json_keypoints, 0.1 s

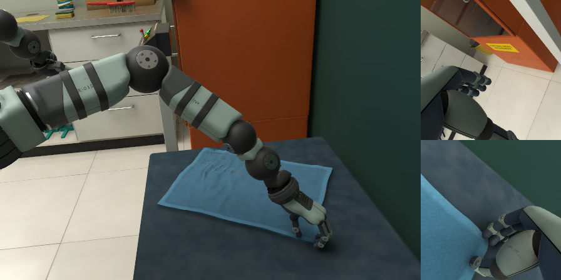R 304 -734 15, 1 -1 -100, -8 -100 1, 27, tips 13 20 104, 18 59 105, 3 60 105, -10 60 102. L 465 -58 227, 0 0 -100, -100 0 0, 81, tips 13 10 103, 18 -89 104, 3 -89 105, -11 -90 102. Camera -308 -758 581, 82 31 -48, 32 -94 -7
{"right": {"points": [303.0, -732.7, 134.6, 305.6, -710.0, 14.5, 301.9, -757.0, 14.7], "thumb": [12.5, 19.5, 104.3], "index": [17.6, 59.0, 105.4], "middle": [3.4, 59.5, 105.1], "ring": [-10.4, 59.9, 102.3]}, "left": {"points": [464.8, -58.5, 347.1, 414.2, -58.2, 227.2, 514.8, -58.2, 227.0], "thumb": [12.6, 10.3, 103.3], "index": [17.8, -89.0, 104.3], "middle": [3.4, -89.5, 105.3], "ring": [-10.6, -90.1, 102.1]}}

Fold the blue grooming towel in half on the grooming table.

{"right": {"points": [304.3, -728.8, 132.4, 306.5, -710.2, 12.4, 303.5, -748.2, 12.5], "thumb": [12.5, 24.6, 104.3], "index": [17.6, 54.0, 105.4], "middle": [3.4, 54.8, 105.1], "ring": [-10.4, 55.2, 102.3]}, "left": {"points": [464.8, -58.6, 347.1, 414.3, -58.5, 227.1, 514.9, -58.5, 227.0]}}
